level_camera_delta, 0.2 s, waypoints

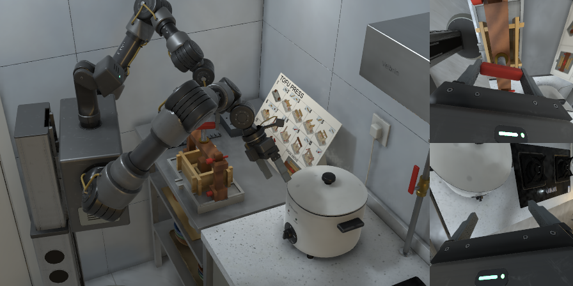R 183 1023 1326, 49 81 -31, 35 -51 -78, 110. L -36 1064 1656, -1 100 0, 100 1 9, 80. Base. Camera 1316, 0 56 83, 100 0 0

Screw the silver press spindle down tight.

R500500500 L500499500500501500513 B500500500
